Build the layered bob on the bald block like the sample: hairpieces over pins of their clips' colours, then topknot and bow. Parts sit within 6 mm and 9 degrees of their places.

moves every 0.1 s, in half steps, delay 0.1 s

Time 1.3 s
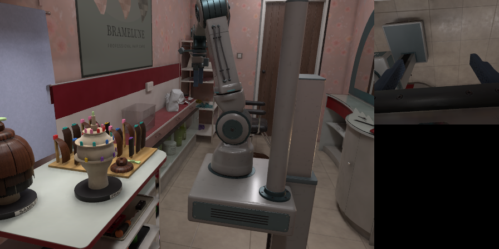C515 R514539578500600501523499597110e518468491

hold
B500500498
B500500493
B500500485
B500500476
B500500469
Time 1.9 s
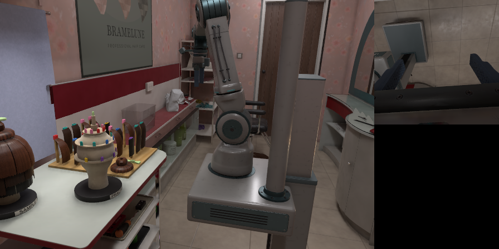C515 R516539579500600501525499597110e518468491

R501500501 B500500462
B500500456
B501500449
B501500443
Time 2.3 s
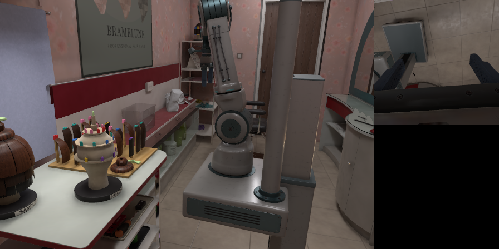C515 R527539582500600501535499594110e520468495

B501500437
R501500499 B500500432
B500500427
B500500422
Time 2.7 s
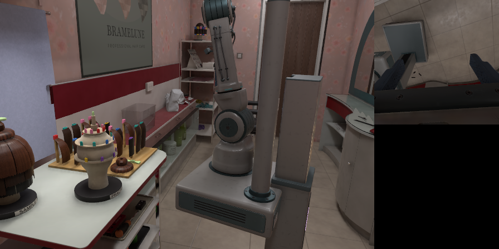C515 R546539585500600501550499586110e524468501

B501500418
R501500501 B501500415
B501500413
B500500411
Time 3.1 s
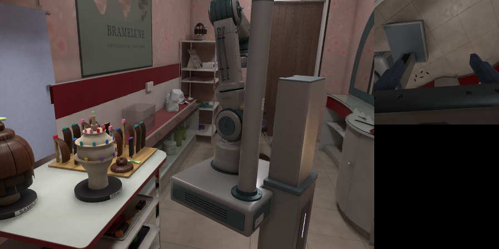C515 R572539584500600501568499573110e531468506

B500500409
B500500408
B501500408
B501500410
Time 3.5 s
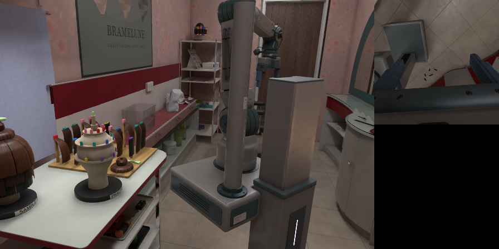C515 R599539576500600501584499554110e541468511

B501500411
B500500413
B500500415
B500500419
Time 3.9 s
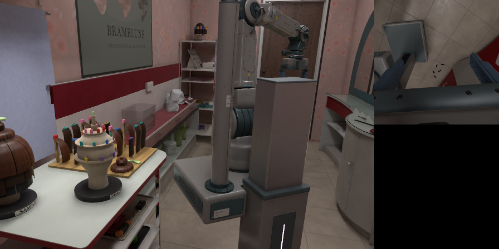C515 R626539560500600501596499528110e553468513

B501500423
B501500428
B501500432
B500500438
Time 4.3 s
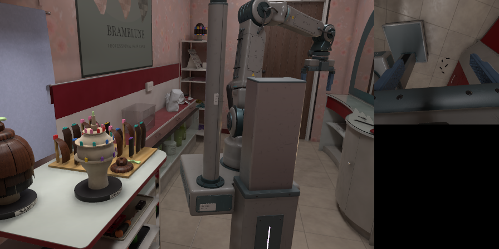C515 R641539545501600501600499509110e559468513

B500500444
R499500501 B500500451
B500500457
B500500464
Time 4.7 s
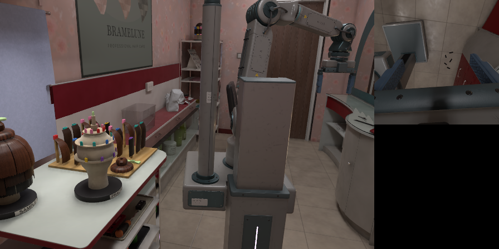C515 R652539528501600501600499491110e567468511

B500500472
B501500479
R499500501 B501500487
B501500494
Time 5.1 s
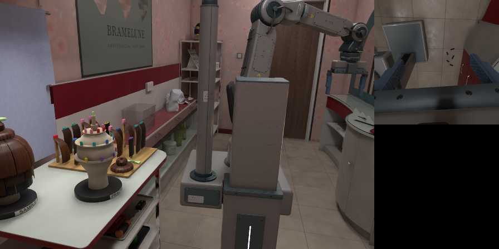C515 R656539520501600500599499484110e569468510

R499500501 B508500499
B522500500
B539500500
B551500499
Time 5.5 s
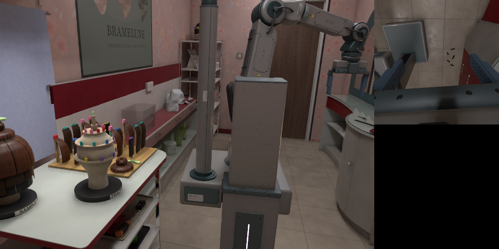C515 R657539524501600501599499483110e571468518

B555500499
B551500499
B540500499
B523500499
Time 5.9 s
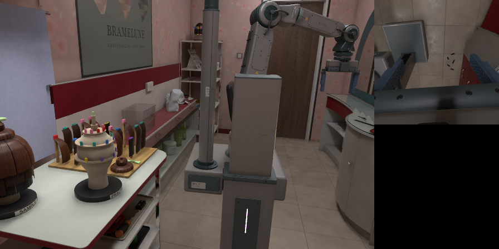C515 R661539546501600500599499483110e574468538

B508500501
B500500506
B501500514
B503500523
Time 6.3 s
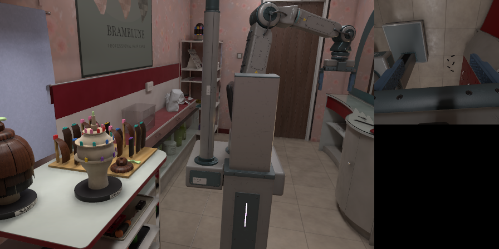C515 R661539550501600500599499483110e574468540

R500500506 B506500531
B507500537
B508500544
B509500550
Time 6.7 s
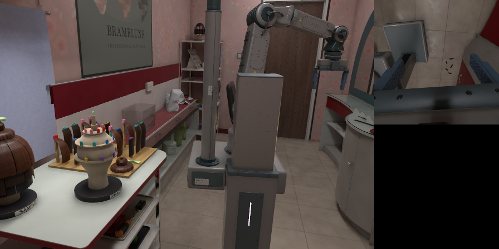C515 R657539562501600501600499492110e571468545

B510500556
B512501561
R499500501 B513501567
B513501572
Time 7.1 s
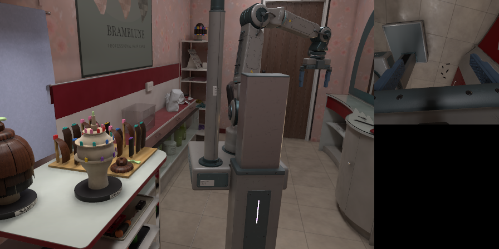C515 R647539581501600501600499508110e564468551

B514501576
B514501580
B515501584
B516501587
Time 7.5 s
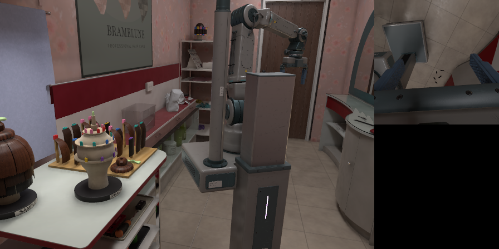C515 R628539604500600501596499530110e554468556

B517501589
B517502590
B516502592
B516502592
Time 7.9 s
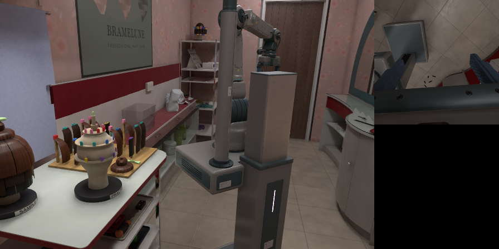C515 R601539625500600501585499552110e541468560

B517502590
B517502588
B516502586
B515502584
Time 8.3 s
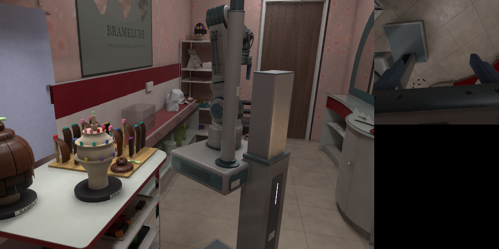C515 R573539638500600501571499570110e530468561

B515502582
B515502578
B514501573
B513501568
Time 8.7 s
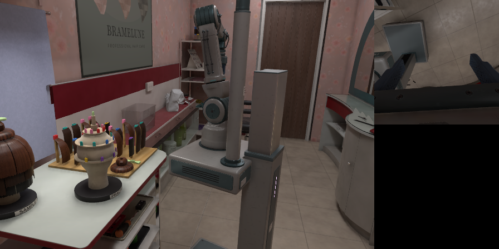C515 R541539644500600501553499585110e518468559

B511501564
B510501560
B509501553
B509501546
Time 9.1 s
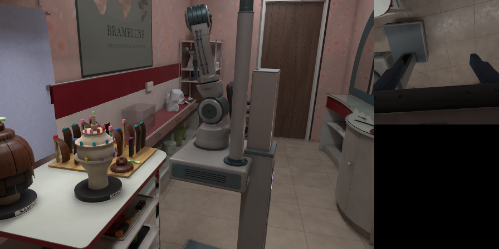C515 R514539643500600501534499594110e507468555

B508501540
R501500501 B506501533
B504501526
R503500500 B503501519
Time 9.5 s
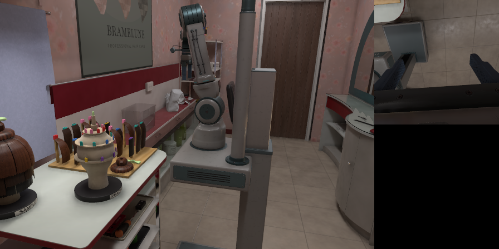C515 R500539640500600501525499597110e503468553

B502501512
hold
hold
hold
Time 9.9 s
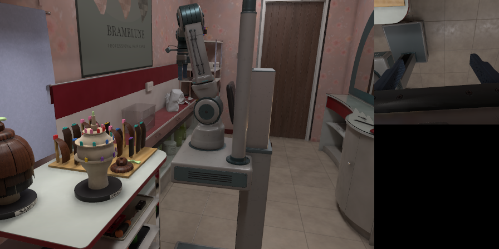C515 R496539639500600501521499598110e502468552

hold
B500500500
R500494500e500494500
R500478500e500478500
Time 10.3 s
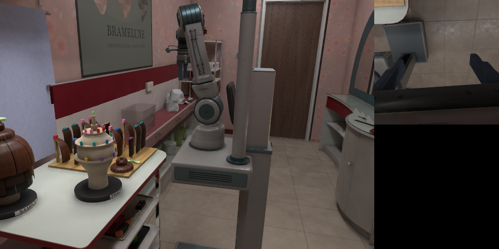C515 R496539639500600501521499598110e502467552

R500462500e500462500
R500454500e500454500
R500456500e500454500
R500468500e500466500
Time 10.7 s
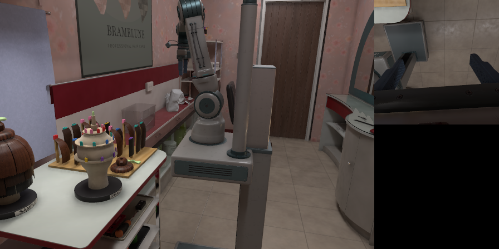C515 R496530639500600501521499598110e502459552

Re499484501
R500498500
hold
hold
R499502496500500500460
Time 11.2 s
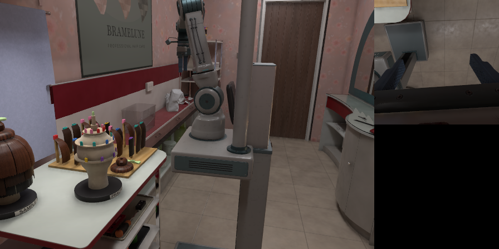C515 R496529639500600501521499598110e502457552

R491516473500500500460
R482534446500500500460
R474548423501502501460
R467556413501502501463
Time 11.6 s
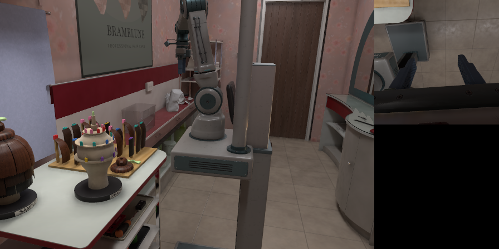C515 R494532634500600501521499598066e507455548

R461562410
R460562411
R454562414500502503500
R451564417
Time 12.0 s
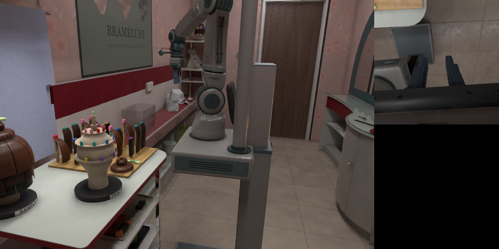C515 R485546614499600501522499597029e532454546

R447564421500502503500
R441566423
R433566429499502501500
R430566434499502501500
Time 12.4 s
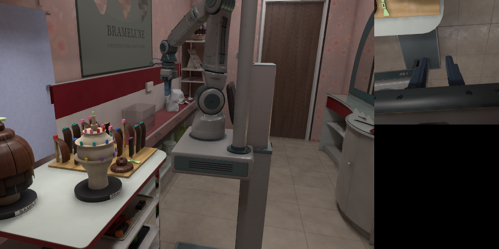C515 R475558600497600502524499597029e529454545

R425564439500502503500
R422564441500502503500
R418562448500502503500
R415562454500502503500
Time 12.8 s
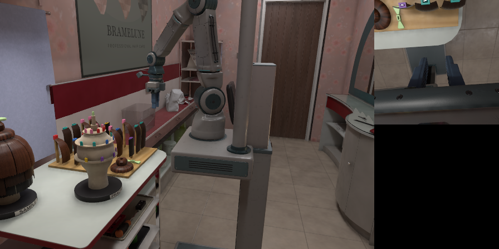C515 R457573586497600502525499597029e504455540

R412562457
R415560459500502503500
R429548468
R448534477
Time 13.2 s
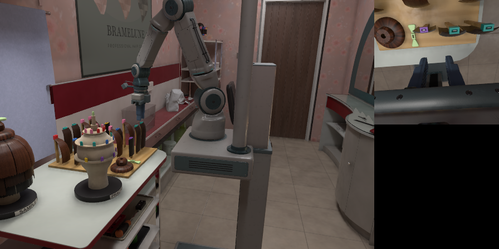C515 R440585578496600502527499596029e484462536

R473516489
R492504497499500501500
hold
hold
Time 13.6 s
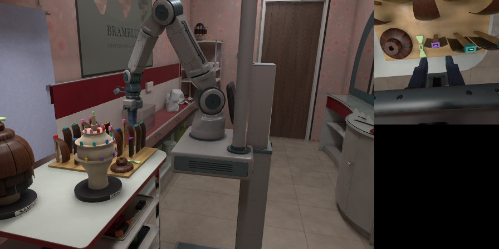C515 R435589576495600502527500596029e480464536

R500500500
hold
R497510500
R490526501
